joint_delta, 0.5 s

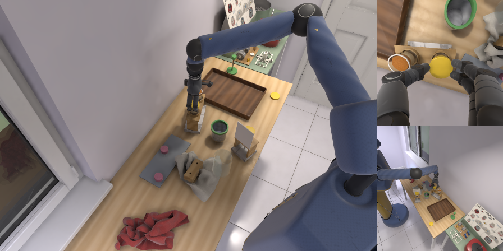R joints 109 23 -119 91 -69 17 22, 841 -105 191, 0 0 -100, -70 71 0, 47, tips 0 -35 176, 15 35 177, -15 35 177. Torso joints 788. Base. Camera 27 481 1294, 51 -34 -79, -56 -83 0

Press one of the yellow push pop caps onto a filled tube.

R500500500501500499501512t500493500i500507500m500507500 B500500500
